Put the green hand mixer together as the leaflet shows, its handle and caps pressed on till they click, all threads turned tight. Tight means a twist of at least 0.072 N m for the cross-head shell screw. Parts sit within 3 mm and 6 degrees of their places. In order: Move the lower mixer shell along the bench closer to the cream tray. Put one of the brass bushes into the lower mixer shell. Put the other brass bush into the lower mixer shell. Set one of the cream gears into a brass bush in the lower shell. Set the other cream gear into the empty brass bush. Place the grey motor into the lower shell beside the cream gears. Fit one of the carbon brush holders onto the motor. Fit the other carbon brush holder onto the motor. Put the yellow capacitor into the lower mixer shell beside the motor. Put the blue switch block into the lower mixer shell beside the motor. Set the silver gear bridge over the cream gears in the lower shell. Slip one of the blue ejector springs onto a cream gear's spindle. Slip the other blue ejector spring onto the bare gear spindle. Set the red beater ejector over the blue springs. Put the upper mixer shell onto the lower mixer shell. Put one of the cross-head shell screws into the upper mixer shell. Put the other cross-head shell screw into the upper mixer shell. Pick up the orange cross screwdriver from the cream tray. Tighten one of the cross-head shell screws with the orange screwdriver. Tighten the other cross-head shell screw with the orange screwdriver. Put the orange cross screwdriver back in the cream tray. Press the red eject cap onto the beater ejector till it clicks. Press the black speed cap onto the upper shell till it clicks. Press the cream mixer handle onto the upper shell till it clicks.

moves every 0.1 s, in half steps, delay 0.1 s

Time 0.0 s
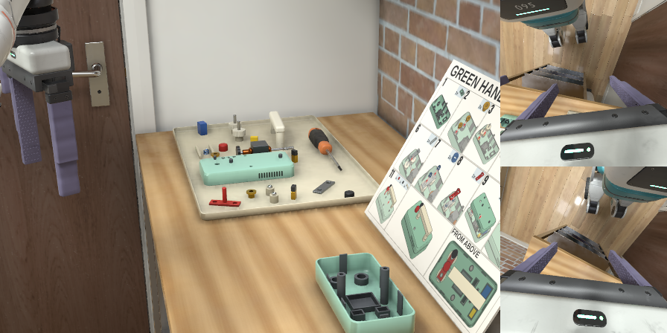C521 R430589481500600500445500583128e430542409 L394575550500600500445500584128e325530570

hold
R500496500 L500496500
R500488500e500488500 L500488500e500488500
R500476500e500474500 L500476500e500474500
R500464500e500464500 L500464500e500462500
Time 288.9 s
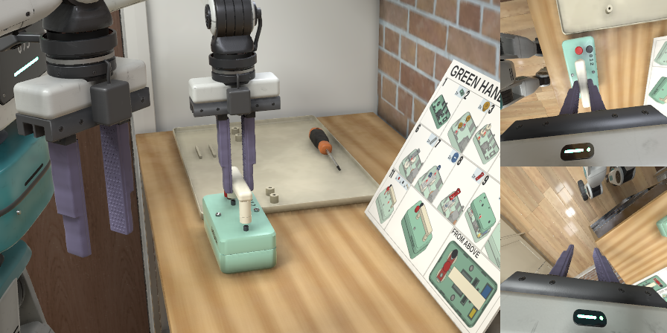C521 R457586427500600500557500582049e403536379 L489615528500600500598500521021e468538600

hold
L500500500
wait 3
L501502502500498500500
L501506502
L500508500
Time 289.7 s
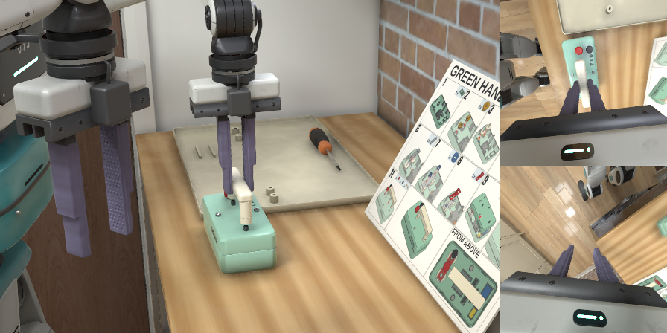C521 R457586427500600500557500582049e403536379 L489615529500600500598500522021e468539600

L500508500
L500508500
L500508500
L500510500
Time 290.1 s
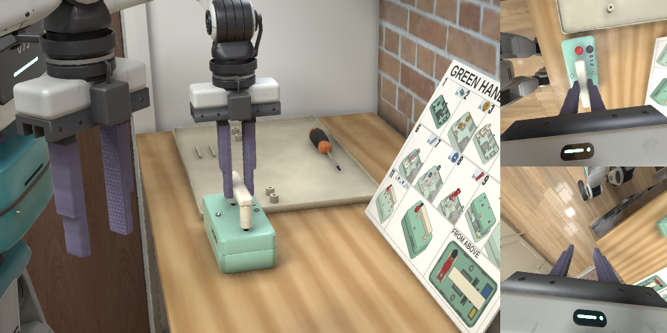C521 R457586427500600500557500582049e403536379 L489617528500600500598500522021e468540600

L500508500502500499500
hold
hold
L501504502
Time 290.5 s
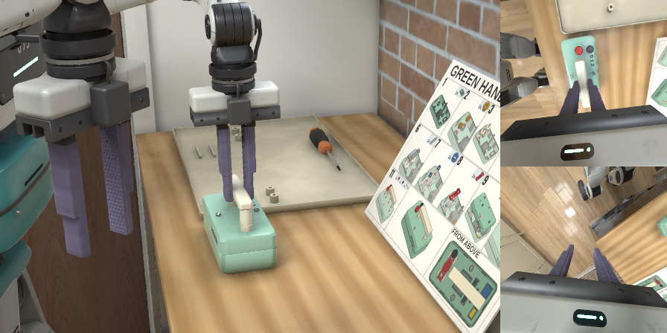C521 R457586427500600500557500582049e403536379 L489618528500600500598500522021e468540600

L501508502
L500512500
L500516500
L501520502
L501524502
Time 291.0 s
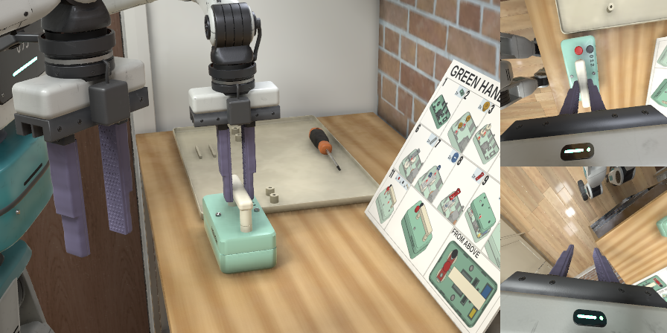C521 R457586427500600500557500582049e403536379 L489618528500600500598500522021e468540600

hold
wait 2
L501518502
L501512502
L501506502
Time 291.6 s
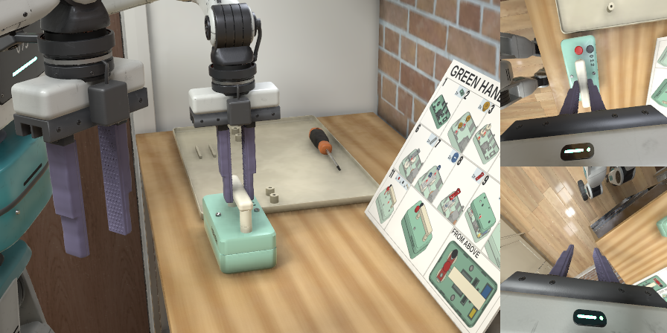C521 R457586427500600500557500582049e403536379 L489618528500600500598500522021e469541600

L501500502500500500510
L501500502500500500506
hold
hold
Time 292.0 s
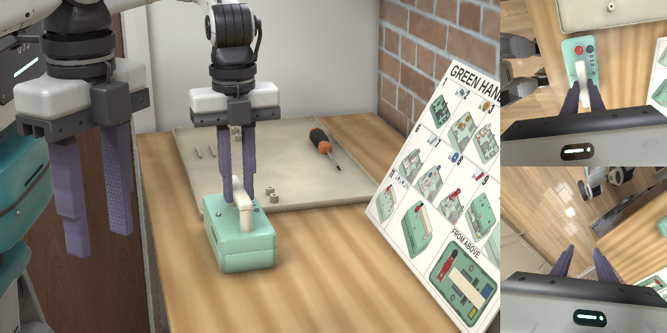C521 R457586427500600500557500582049e403536379 L489618528500600500598500522021e468541600

hold
hold
hold
hold
L500472500
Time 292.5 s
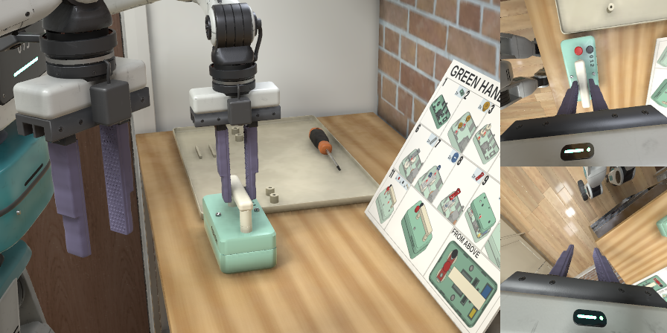C521 R457586427500600500557500582049e403536379 L489618529500600500598500522027e468541600

L498446501500500500508
L492434515e485466516
L484436532500500500526e477466531
L474446552e469476551
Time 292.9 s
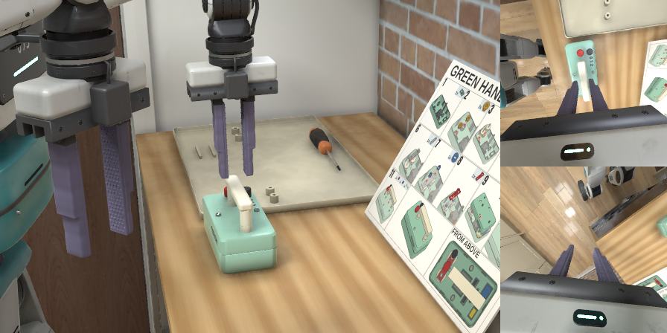C521 R457586427500600500557500582049e403536379 L488607531501600500598499522027e467536602

L464458568501500502540e461486566
L461462576501500502528e454490571
L462464574501500502517e452496570
L468470562e457496554
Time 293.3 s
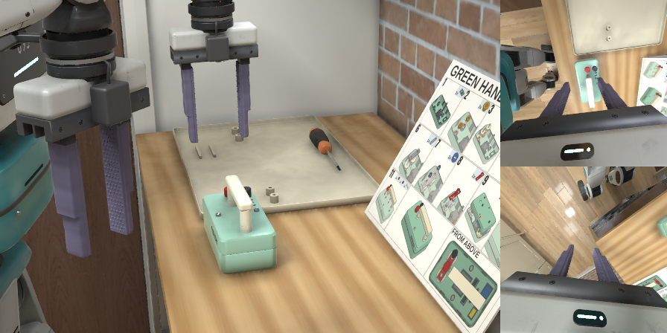C521 R457586427500600500557500582049e403536379 L480597546500600500598500522079e458532615

L476478547
L488488526
hold
hold
